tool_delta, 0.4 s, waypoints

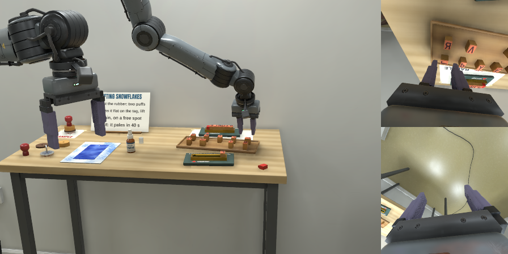R -235 240 772, 1 100 0, -71 1 -70, 94. L 199 442 1432, 10 94 33, -95 -1 31, 36. Base. Camera 507, -1 28 96, 100 3 0

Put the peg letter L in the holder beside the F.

R500500500 L506500531500498498500 B500500500
